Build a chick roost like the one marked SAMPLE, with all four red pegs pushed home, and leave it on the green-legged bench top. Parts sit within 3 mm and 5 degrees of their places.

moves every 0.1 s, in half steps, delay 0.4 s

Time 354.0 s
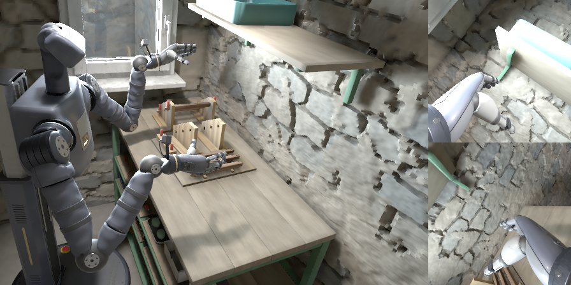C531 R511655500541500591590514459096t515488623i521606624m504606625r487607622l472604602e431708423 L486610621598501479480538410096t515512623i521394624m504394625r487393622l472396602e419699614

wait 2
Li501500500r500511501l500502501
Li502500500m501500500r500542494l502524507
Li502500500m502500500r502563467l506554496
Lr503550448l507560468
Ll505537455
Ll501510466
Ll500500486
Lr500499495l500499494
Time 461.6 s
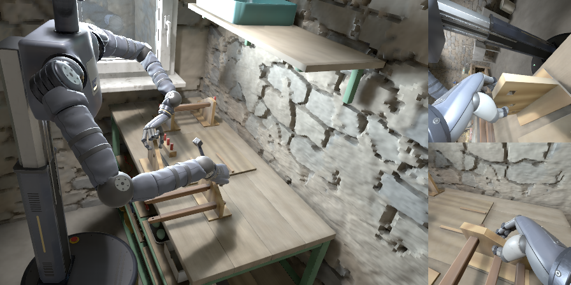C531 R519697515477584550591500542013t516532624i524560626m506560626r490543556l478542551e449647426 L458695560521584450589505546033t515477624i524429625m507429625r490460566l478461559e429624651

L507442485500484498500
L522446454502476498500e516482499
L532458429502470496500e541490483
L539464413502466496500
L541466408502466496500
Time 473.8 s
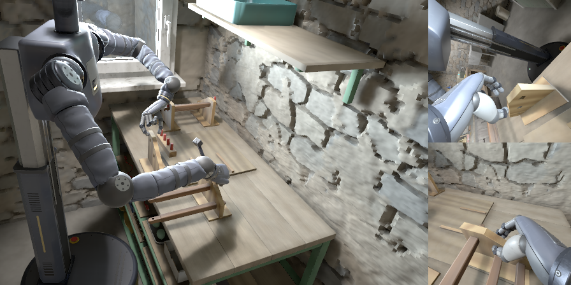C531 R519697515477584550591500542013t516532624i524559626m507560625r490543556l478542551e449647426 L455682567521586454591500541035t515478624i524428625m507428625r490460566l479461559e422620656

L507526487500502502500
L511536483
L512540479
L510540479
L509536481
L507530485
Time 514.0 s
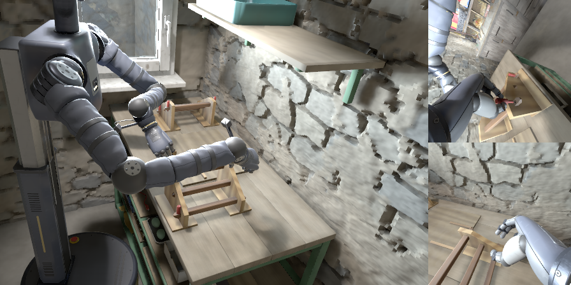C531 R539668500477584550591500542036t515521624i524573625m507572625r490540566l479539560e459633425 L474679507537591519456499590002t515466624i516443626m506456567r490459559l478459554e452650598

L500508502
L500508500
L500508500
L500508500
L500508500
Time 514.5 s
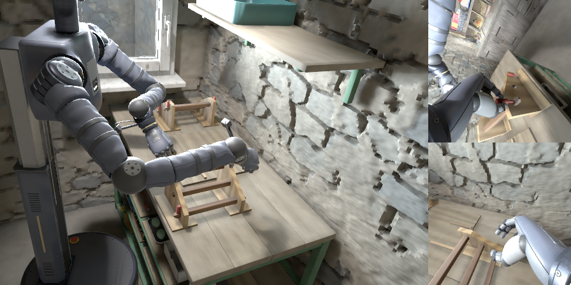C531 R539668500477584550591500542036t515521624i524573625m507572625r490540566l479539560e459633425 L474680508537591518456500590003t515467625i516443626m506456566r490458559l478459553e451650599

hold
L500502500
hold
hold
L500502502498500502500
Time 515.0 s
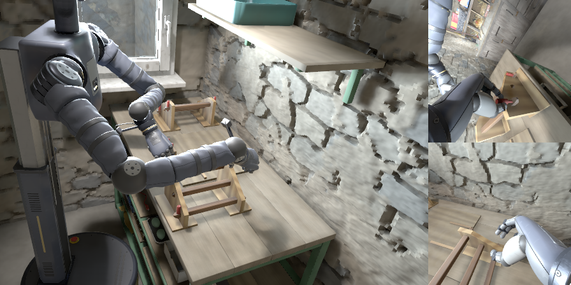C531 R539668500477584550591500542036t515521624i524573625m507572625r490540566l479539560e459633425 L474682508537591518456500590003t515467625i516443626m506456566r490458559l478459553e451651600

L502504502498500504500
L502506502498500504500
L502506502496500504500
L502510500496500504500
L502514500498500504500
L502516502498500504500
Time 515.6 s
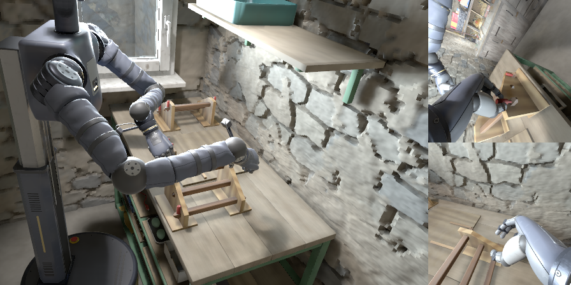C531 R539668500477584550591500542036t515521624i524573625m507572625r490540566l479539560e459633425 L474683508536592518456500590003t515467625i516443626m506456566r490458559l478459553e450651600

L502516502498500504500
hold
L500502500
Lt502493498i501505498m500500501
Ll500501501
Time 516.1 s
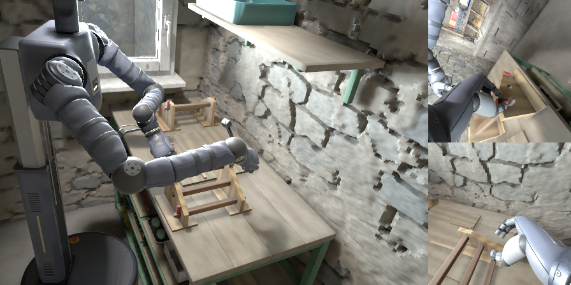C531 R539668500477584550591500542036t515521624i524573625m507572625r490540566l479539560e459633425 L474686508532593516456500590003t515467625i516443626m506456566r490458559l478459553e449652602

Lt501495499i500504499
Lt499499500i500501500l501500500
Lt499502500i500499500m500500499l500499499
Lt499503500i500498500
Lt499504500i500496500
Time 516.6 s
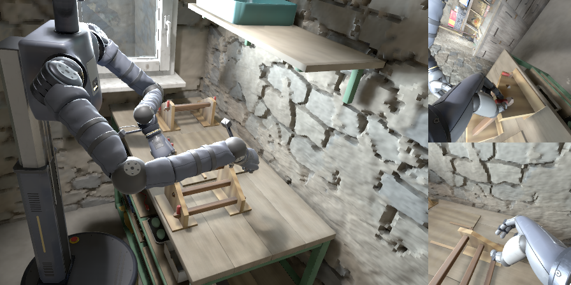C531 R539668500477584550591500542036t515521624i524573625m507572625r490540566l479539560e459633425 L475687508531594515456500590001t516466625i516444625m506456567r490458559l478459554e449653602

Lt499505500i499495500
Lt500505500i499491500m500500502r500501503l500500502
Li499493500r500502503
Lt500501499m500500502r500502504l501502503
Lm500500502r500501503l501502503
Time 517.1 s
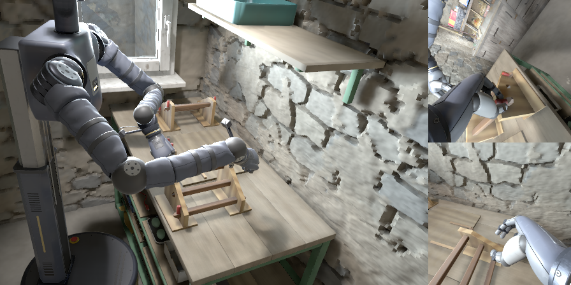C531 R539668500477584550591500542036t515521624i524573625m507572625r490540566l479539560e459633425 L475687508531594516456500590006t516469625i516442626m506455566r490458559l478459553e449653602

Lt500499500m500500502l500500502
Lm500500502r500500502l500500502
Lm500500502
Lm500500502
Li500501500m500500502l500500501
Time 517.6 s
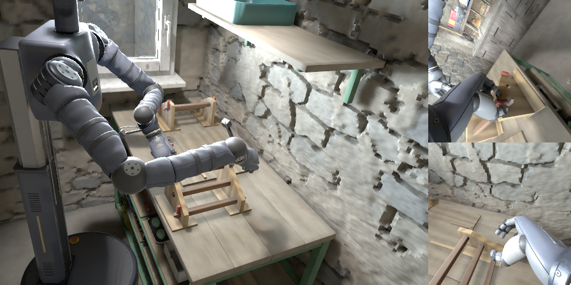C531 R539668500477584550591500542036t515521624i524573625m507572625r490540566l479539560e459633425 L475687508531594516456500590014t515473624i515433626m506456569r490460564l479461557e449653602

Lm500500502
L498498500
L494484496m500500502
L490466495
L484456501498498500500
L483458513496494502500
L489478539492486505500e491496535
L495502565489480509500
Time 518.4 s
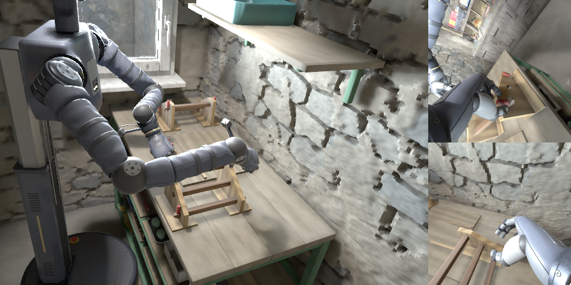C531 R539668500477584550591500542036t515521624i524573625m507572625r490540566l479539560e459633425 L474685508531594515456500590013t515473625i515434626m507456574r490460566l478460559e449652602

L498514576487478509500
L500516578487478509500
L500516576487476509500
L500516574487476509500
L500518576487478509500
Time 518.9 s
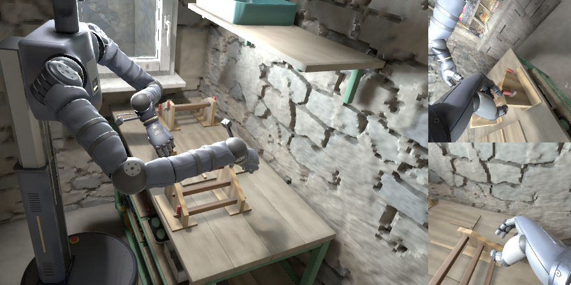C531 R539668500477584550591500542036t515521624i524573625m507572625r490540566l479539560e459633425 L471679517525596512446504584013t515473625i515434626m507456574r490460566l478460559e447652609

L498518576487478509500
L498516576487476509500e441472569
L498516576487476509500
L500516576487478509500
L500518576489478509500
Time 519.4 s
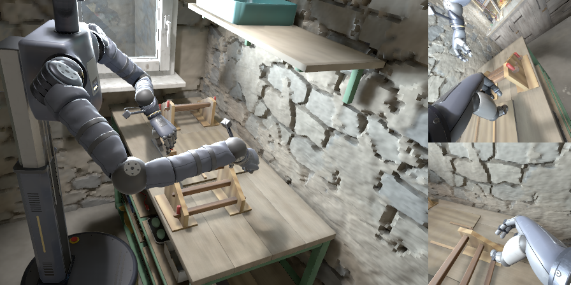C531 R539668500477584550591500542036t515521624i524573625m507572625r490540566l479539560e459633425 L470684538515599503429508569013t515473625i515434626m507456574r490460566l478460559e431651630

L498518576489478509500
L498518576487476509500
L498518578487476507500
L498518576487478507500
L498518576487478509500
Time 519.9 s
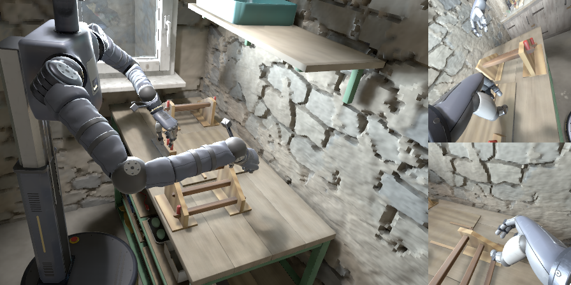C531 R539668500477584550591500542036t515521624i524573625m507572625r490540566l479539560e459633425 L470689559507600493414509551013t515473625i515434626m507456574r490460566l478460559e414642648

L500516576487476509500
L500516576487476509500
L498518576487478509500
L498518576487478509500
L498516570487478509500
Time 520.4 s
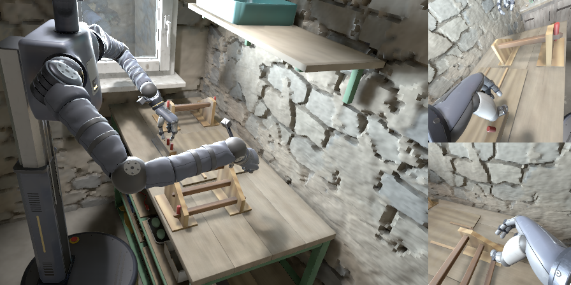C531 R539668500477584550591500542036t515521624i524573625m507572625r490540566l479539560e459633425 L469693580502598481405507530013t515473625i515434626m507456574r490460566l478460559e400628658

L499512556491482507500
L499510540494488504500
L500506522496494502500
hold
hold
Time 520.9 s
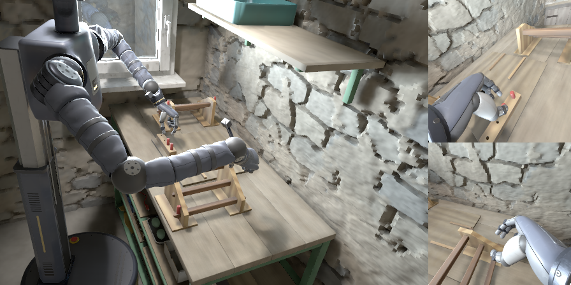C531 R539668500477584550591500542036t515521624i524573625m507572625r490540566l479539560e459633425 L469698600499595469400501508013t515473625i515434626m507456574r490460566l478460559e392615663

hold
L500512494
L501526488502500500500
L501536486
L501538484
L499534486
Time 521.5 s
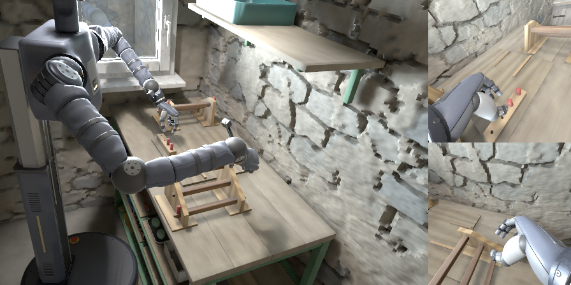C531 R539668500477584550591500542036t515521624i524573625m507572625r490540566l479539560e459633425 L469699603499594466400500504013t515473625i515434626m507456574r490460566l478460559e391612664

L499526490e508518495
L500514496e506508498
hold
hold
hold
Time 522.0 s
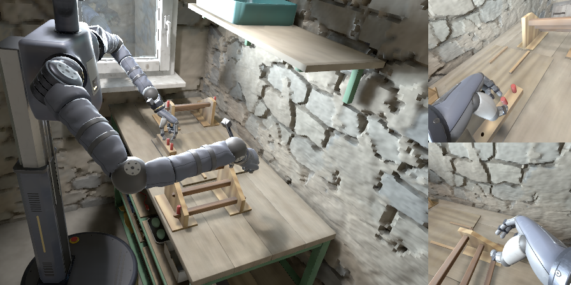C531 R539668500477584550591500542036t515521624i524573625m507572625r490540566l479539560e459633425 L469708600499594467400500504013t515473625i515434626m507456574r490460566l478460559e392621661

Lt500494500i501506500
hold
Lt499494500i500506500
Lt500494500i500506500
Lt500494500i500506500
Lt501496498i501504498
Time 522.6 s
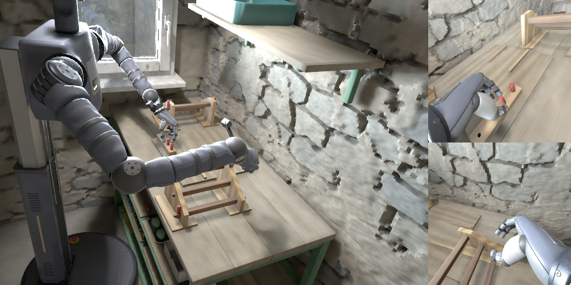C531 R539668500477584550591500542036t515521624i524573625m507572625r490540566l479539560e459633425 L469709599499594467400500504011t515472625i515435626m507456574r490460566l478460559e393623661

Lt500493497i501507497m500501497r500499498l501500498
Lr500500497
Lt500491498i501508498m500500497r500500497l501500497
Lm500500497r500500497
Lt501492498m500500497l500500498
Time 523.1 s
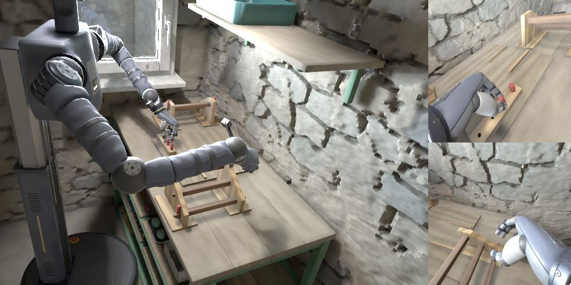C531 R539668500477584550591500542036t515521624i524573625m507572625r490540566l479539560e459633425 L469709599499594467400500504003t515466625i516441626m507456574r490460566l478460559e393622661

hold
Lm500500497r500499498l500499498
L500492500
L500478500
L500464500
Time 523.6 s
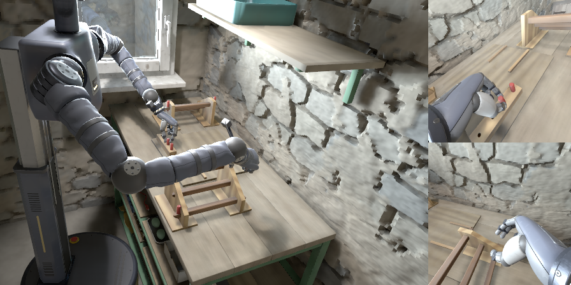C531 R539668500477584550591500542036t515521624i524573625m507572625r490540566l479539560e459633425 L469709599499594467400500504002t515465625i516441626m507456569r490460561l479460556e393622661

L500458500
L500448500
L500434500
L498426500
L500422500
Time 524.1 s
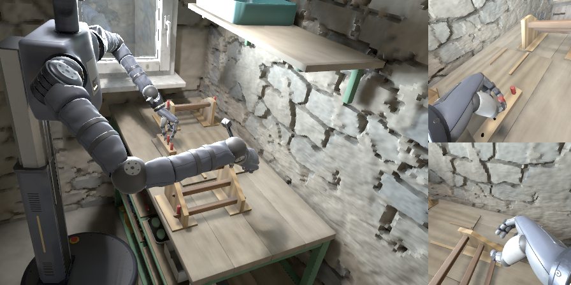C531 R539668500477584550591500542036t515521624i524573625m507572625r490540566l479539560e459633425 L469704599499594467400500504002t515465625i516441626m507456567r490459560l479459554e392619662

L500430500
L500448500
L500470500
hold
L500498500
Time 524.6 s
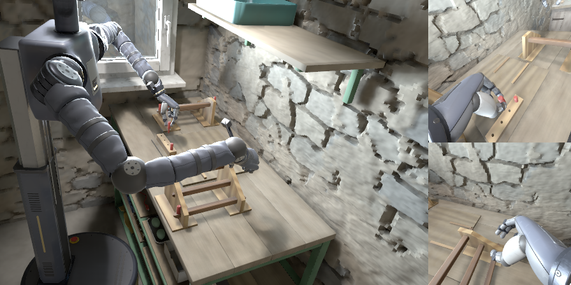C531 R539668500477584550591500542036t515521624i524573625m507572625r490540566l479539560e459633425 L469685599499594467400500504002t515465625i516441626m507456567r490459559l479459554e390607665

hold
hold
B500500496
B500500483
B500500466
R500500494 L502500496 B500500451
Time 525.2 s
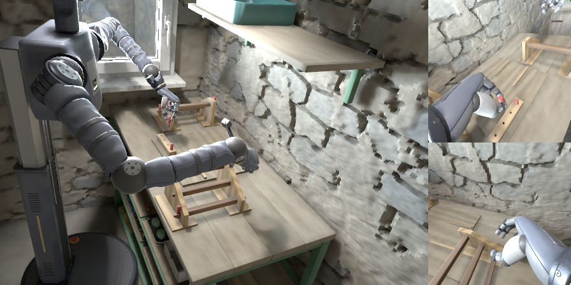C531 R539668500477584550591500542036t515521624i524573625m507572625r490540566l479539560e459633425 L469679599499594467400500504002t515465625i516441626m507456567r490459559l479459554e389602665

B500500440
B500500435
R500500498 B500500436
B500500442
B500500452
